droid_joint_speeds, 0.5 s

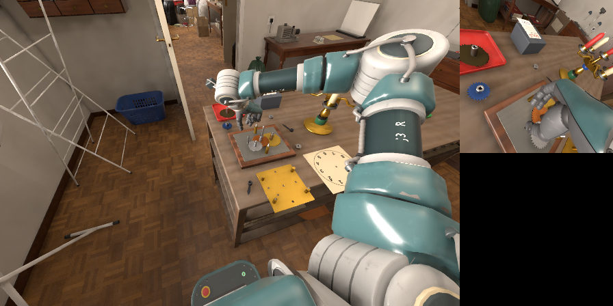R joints 116 45 -122 104 -107 93 -58, 556 -251 954, 0 0 -100, 42 -91 0, 29, tips 15 25 125, 24 68 125, 7 69 125, -10 40 66, -21 39 59. Torso joints 638. Base. Head -20 50. Camera 126 -30 1354, 60 -22 -77, -34 -94 0

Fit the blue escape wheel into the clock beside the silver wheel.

[-0.07, 0.01, 0.02, -0.23, -0.18, -0.74, -1.04, 0.69, 0.000, 0.000, 0.000, 0.000, 0.000, 0.000, 0.000, 0.000, 0.000, 0.000, 0.000, 0.000, 0.000, 0.000, 0.000, -0.002, 0.000, 0.000, 0.000, 0.00, 0.00]
